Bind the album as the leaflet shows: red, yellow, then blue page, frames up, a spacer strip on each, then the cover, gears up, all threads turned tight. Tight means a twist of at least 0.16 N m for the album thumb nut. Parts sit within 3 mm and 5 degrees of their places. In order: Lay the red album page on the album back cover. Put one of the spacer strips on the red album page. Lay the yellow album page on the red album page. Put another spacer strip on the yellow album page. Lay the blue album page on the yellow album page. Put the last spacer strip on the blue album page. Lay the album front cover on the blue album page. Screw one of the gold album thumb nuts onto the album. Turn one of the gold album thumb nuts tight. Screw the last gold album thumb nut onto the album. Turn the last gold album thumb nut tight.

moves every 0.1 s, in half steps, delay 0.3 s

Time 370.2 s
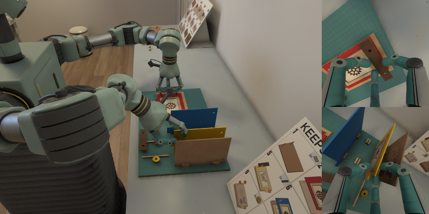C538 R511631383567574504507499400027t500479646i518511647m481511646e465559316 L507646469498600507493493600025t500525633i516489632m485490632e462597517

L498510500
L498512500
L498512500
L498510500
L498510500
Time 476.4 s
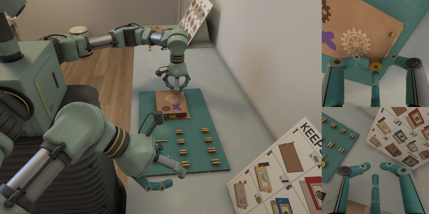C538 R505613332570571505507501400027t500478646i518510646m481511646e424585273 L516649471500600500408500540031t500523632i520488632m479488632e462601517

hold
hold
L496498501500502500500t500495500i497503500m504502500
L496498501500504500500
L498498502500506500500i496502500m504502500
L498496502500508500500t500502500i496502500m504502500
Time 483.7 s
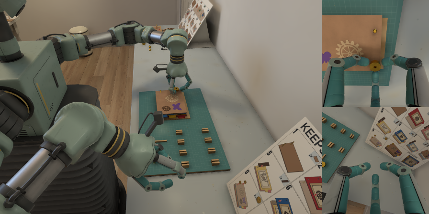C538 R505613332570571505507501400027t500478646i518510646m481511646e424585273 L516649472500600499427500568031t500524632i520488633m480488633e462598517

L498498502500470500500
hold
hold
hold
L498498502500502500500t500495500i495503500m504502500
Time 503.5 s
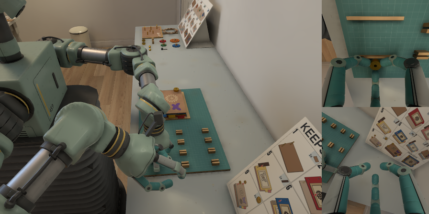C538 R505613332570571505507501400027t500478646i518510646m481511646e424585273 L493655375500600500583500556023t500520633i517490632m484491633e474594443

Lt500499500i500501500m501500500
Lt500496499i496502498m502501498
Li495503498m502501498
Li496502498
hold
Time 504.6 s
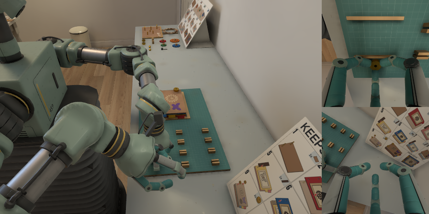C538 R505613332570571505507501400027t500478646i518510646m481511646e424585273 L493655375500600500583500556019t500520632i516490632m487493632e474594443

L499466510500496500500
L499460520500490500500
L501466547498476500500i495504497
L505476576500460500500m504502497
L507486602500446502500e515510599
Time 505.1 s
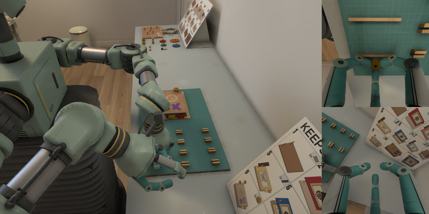C538 R505613332570571505507501400027t500478646i518510646m481511646e424585273 L494652376500600500582500557019t500520632i516490632m487493632e474591444

L507488616500436502500t500496498e512514611
L507488626500432500500e509518617
L509486629500430500500
L509486629500430500500m504502498
L507490628502430502500
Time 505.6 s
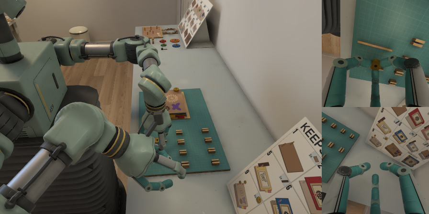C538 R505613332570571505507501400027t500478646i518510646m481511646e424585273 L495647395500600499556501583019t500520632i516491632m488493631e477592466

L507488628502430502500i494504496
L509486629500430500500
L509486629500430500500
L507486628500430500500
L507486628502430502500
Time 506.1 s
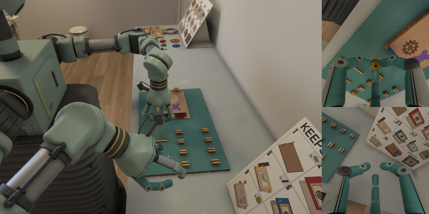C538 R505613332570571505507501400027t500478646i518510646m481511646e424584273 L497645424500600500504501600019t500520632i516491632m487493632e474595493

L507488628502430500500
L508488625502432500500
L507490618500434500500
L507492602500444500500
L506500582500456500500
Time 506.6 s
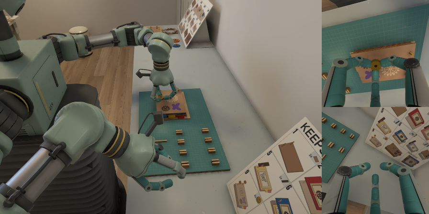C538 R505613332570571505507501400027t500478646i518510646m481511646e424584273 L499642453500600500451500587019t500520632i516491632m487493632e464596515

L502510551500472500500
L500520524
L497516506
L498508500502500500500
hold
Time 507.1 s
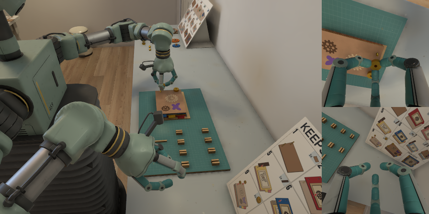C538 R505613332570571505507501400027t500478646i518510646m481511646e424584273 L501643472500600499423501564019t500520632i515491632m487493632e456598525

hold
hold
hold
hold
hold
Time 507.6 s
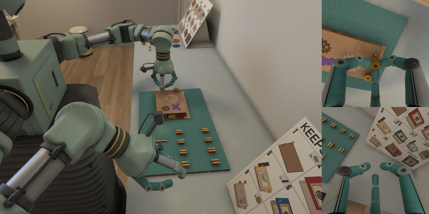C538 R505613332570571505507501400027t500478646i518510646m481511646e424584273 L501645472500600500423500563019t500520632i515491632m487493632e457598525

L490496499498500500500
L482494495498500502500
L481498495
L486504496
hold
L496502499
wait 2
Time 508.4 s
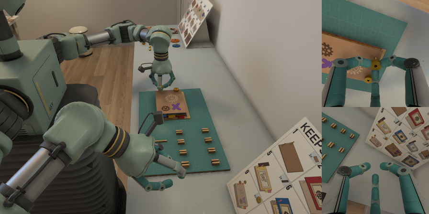C538 R505613332570571505507501400027t500478646i518510646m481511646e424584273 L498645471499600499423500563019t500520632i515491632m487493632e456599526

hold
L498500502
L498504502500500502500
L498510502
L498512502
L498512502
L498510502
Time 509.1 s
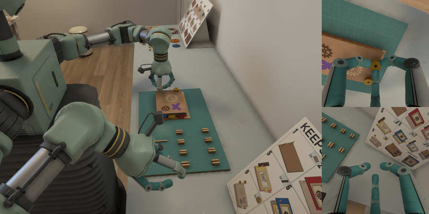C538 R505613332570571505507501400027t500478646i518510646m481511646e424584273 L498646471498600499423499563019t500520632i515491632m487493632e456600525

hold
L498504502
hold
hold
L498498502
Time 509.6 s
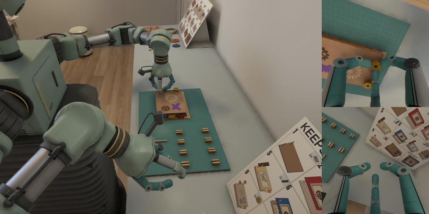C538 R505613332570571505507501400027t500478646i518510646m481511646e424584273 L498648471498600499423499563018t500520632i515491631m488493631e456601525

Lt500496498i495505497m504502499
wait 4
L498500500500530500500t500495497i493506495m505503497
L498500500500564500500t500494497
L498498498500602500500
L496498497500622500500
L496498497500634500500
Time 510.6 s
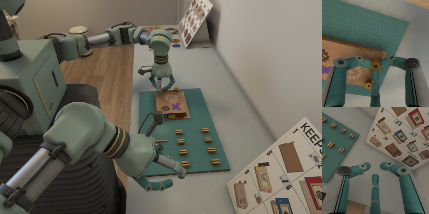C538 R505613332570571505507501400027t500478646i518510646m481511646e424584273 L498648470498600500434499575018t500519632i515491632m488493632e456600525

L496500499500636500500
L494500499500638500500
L494498499500638500500
L494498501500638500500
L494498501500638500500
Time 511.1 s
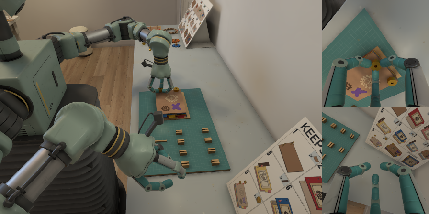C538 R505613332570571505507501400027t500478646i518510646m481511646e424584273 L498648470499600502528499596018t500519632i515491631m488493632e456592525

L493498503500638500500
L495498503500636500500
L495500505500636500500
L495500505500638500500
L497500506500638500500
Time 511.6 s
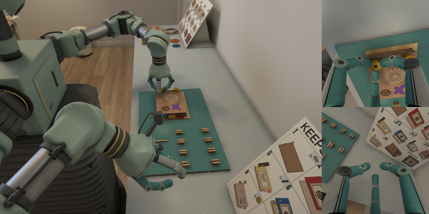C538 R505613332570571505507501400027t500478646i518510646m481511646e424584273 L497648470501600502598499521018t500519632i515491632m487493632e455586526

L497498506500638500500
L499498506500638500500
L499498506500638500500
L499498506500638500500
L501500504500638500500
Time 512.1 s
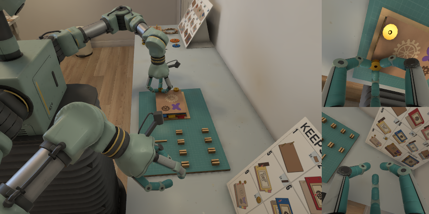C538 R505613332570571505507501400027t500478646i518510646m481511646e424584273 L496648470502600501565499424018t500519632i515491631m487493632e454581527

L501500504500638500500
L501500504500638500500
L502498502500638500500
L502498502500638500500
L502500500500638500500
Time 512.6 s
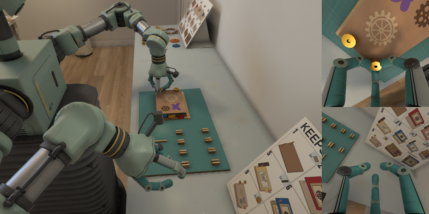C538 R505613332570571505507501400027t500478646i518510646m481511646e424584273 L497648471501600498464499407018t500519632i515491631m487493632e453577527

L502500500500634500500
L502500500500620500500
L500500500500600500500
L500500500498564500500
Li494507496m506502497
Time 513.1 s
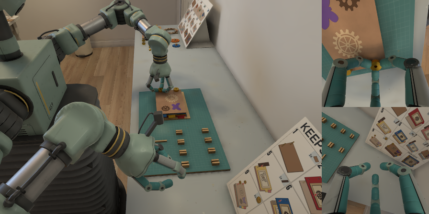C538 R505613332570571505507501400027t500478646i518510646m481511646e424584273 L498648471499600498401499484018t500519632i515491631m487493632e454574525

hold
hold
hold
L498498502502496498500t500497499i497504498m503501499
L496498499502490498500t500499500i499500500m500501500
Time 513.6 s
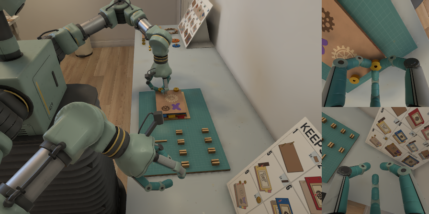C538 R505613332570571505507501400027t500478646i518510646m481511646e424584273 L498648471499600498401499512018t500519632i515491632m488492631e454573524

L494498499502462498500t500502500i501499500m499499500
L492500497502432498500t500503500i502499500m498499500
L494498497502398498500t500504500i503498500m497498500
L494496499502376500500i503498500
L498496500500362500500t500501500m498500499
L498498502500358500500
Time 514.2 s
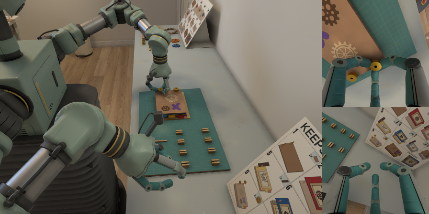C538 R505613332570571505507501400027t500478646i518510646m481511646e424584273 L497649471500600500401500485023t500522632i517490632m485490632e454574524

L500498502500358500500
L498498502500358500500
L498496500500358498500m497498501
L498498500500358498500i501500500
L498498502500358500500
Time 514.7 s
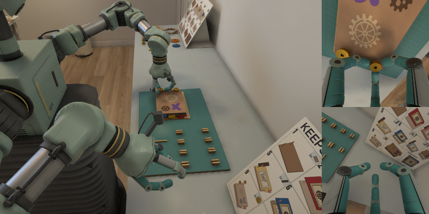C538 R505613332570571505507501400027t500478646i518510646m481511646e424584273 L497648471500600500465500406028t500524632i519488632m483490631e454577525

L498498502498358500500m498499500
L498498502500358500500
L498498502500360500500m499500500
L498498502500360500500
L498498500500358500500
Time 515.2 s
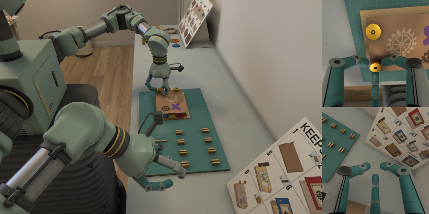C538 R505613332570571505507501400027t500478646i518510646m481511646e424584273 L497648470500600500569500427031t500524632i520488632m480488632e454582526

L498498500500358500500
L498498500500358500500
L498498502500358500500
L498498502500358500500
L498498502500358500500
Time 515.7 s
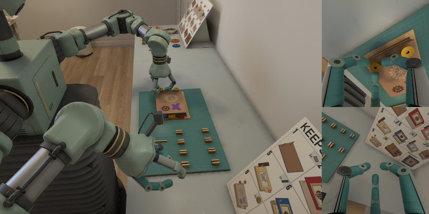C538 R505613332570571505507501400027t500478646i518510646m481511646e424584273 L497648470500600500596500529031t500524632i520488632m479488632e455588527

L498498502500358500500
L498498500500358500500
L498498500500360500500
L498498500500360500500
L498498502500362500500
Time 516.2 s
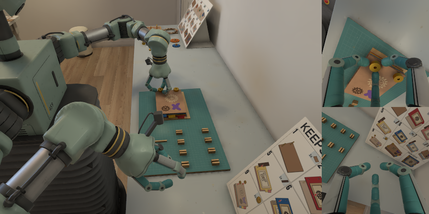C538 R505613332570571505507501400027t500478646i518510646m481511646e424584273 L497648471500600500517500599031t500524632i520488632m479488632e455595527

L498498502500376500500
L498498502500396500500
L498498500500434500500
hold
hold
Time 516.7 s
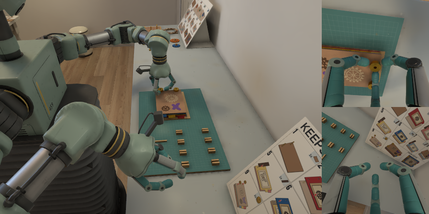C538 R505613332570571505507501400027t500478646i518510646m481511646e424584273 L497648470500600500424500564031t500524632i520488632m479488632e456601526

hold
hold
L498498502500502500500t500495500i496502500m504502500
L499498504500506500500
Li496502500m504502500
L498496502500508498500t500497500i496503500m504502500
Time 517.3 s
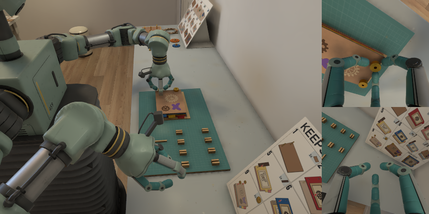C538 R505613332570571505507501400027t500478646i518510646m481511646e424584273 L497648470500600500412500547030t500523632i520488632m480489632e456602526

L498498502500506498500t500502500i501500500m504502500
L498498502500512500500i501500500m504502500
L498498502500536500500t500499499i497502499m502501499
L498498502500568500500t500495498i492504496m505503496
L496498499500600500500t500492496i489506493m508505493
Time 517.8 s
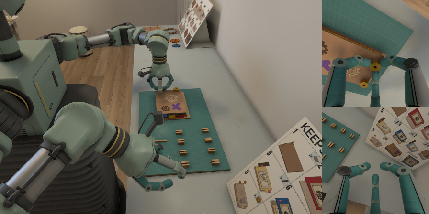C538 R505613332570571505507501400027t500478646i518510646m481511646e424584273 L497648471500600500415500552023t500521632i517490633m485491633e456602526

L498498502500622500500t500496498i493505496m506503496
L498496502500636500500t500496498i493506495m507502496
L498496502500640500500t500495498i492507495m509502496
L498496502500640500500t500495497i491507494m510503495
L498496502500640500500t500494497m510503494
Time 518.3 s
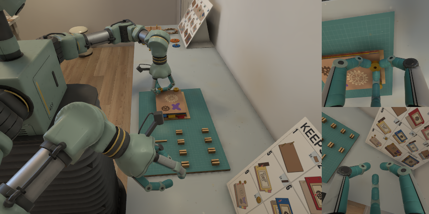C538 R505613332570571505507501400027t500478646i518510646m481511646e424584273 L497648470500600500474500597019t500518631i515490632m485493631e455596527

L498498502500642500500i491508493
L497496504500642500500
L497496504500640500500
L497496504500640500500
L497498504500640500500
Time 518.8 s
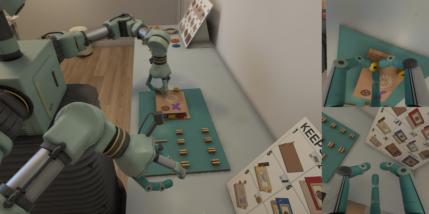C538 R505613332570571505507501400027t500478646i518510646m481511646e424584273 L497648470500600500575500566018t500517632i515490632m485493632e455589527

L499498504498642500500
L499498504498642500500
L499496504500640500500m511502494
L499496504500640498500
L499496504500640498500
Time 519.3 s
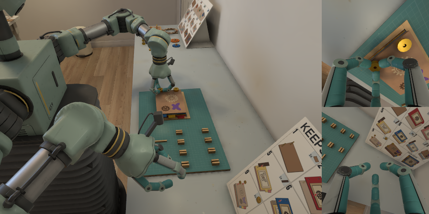C538 R505613332570571505507501400027t500478646i518510646m481511646e424584273 L497649470500600500593500464018t500517632i515490632m485493632e455584526

L501498504498642500500
L502498502500642500500
L502498502500640500500
L502496502500640498500
L500496502500640498500
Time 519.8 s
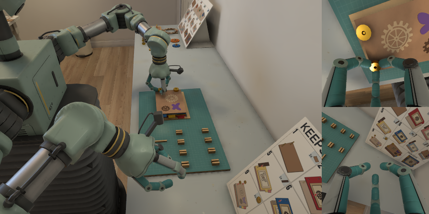C538 R505613332570571505507501400027t500478646i518510646m481511646e424584273 L497649470500600500510500400018t500517632i515490632m485493632e454579526

L500498502500642500500
L500498500500642500500
L500498500500638500500
L498496500500624500500
L498496500500604500500
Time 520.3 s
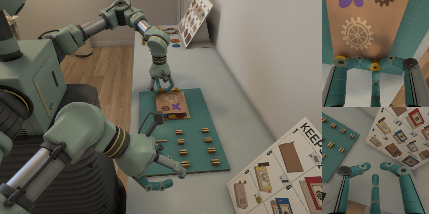C538 R505613332570571505507501400027t500478646i518510646m481511646e424584273 L497649471500600500416500446018t500517632i515491632m486493632e454575525

L498498500500566500500
Lt500495497i492506495m509500496
Lt500497497i493505496m507499496
hold
hold
